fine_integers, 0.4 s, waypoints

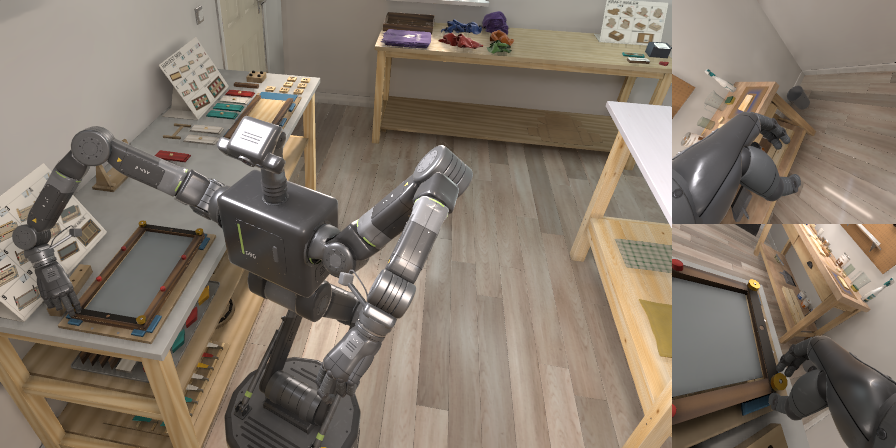R 388 -454 60, 1 1 -100, 35 94 1, 32, tips 15 23 125, 24 70 125, 6 70 125, -10 41 66, -22 39 59. L 332 393 271, 0 0 -100, -95 30 0, 46, tips 15 -16 124, 24 -77 125, 6 -77 125, -10 -40 66, -22 -39 60. Base. Camera 832 674 1119, -68 -40 -62, -52 85 1
38818,-45378,6019,5513,30873,128,3164,1527,2332,12475,2374,6961,12527,578,7031,12537,-993,4064,6551,-2155,3892,5937,33223,39303,27121,18582,-25291,29,4588,1481,-1607,12418,2373,-7692,12518,573,-7698,12484,-1025,-3988,6574,-2158,-3891,5977,0,0,0

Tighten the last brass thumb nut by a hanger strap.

38779,-45187,5998,5618,30869,154,3168,1541,2339,12476,2375,6906,12527,577,7036,12534,-998,4027,6493,-2078,3906,5864,33098,39361,27133,18560,-25245,24,4522,1490,-1638,12418,2369,-7623,12515,598,-7757,12497,-938,-3935,6494,-2128,-3913,5905,107,-40,2
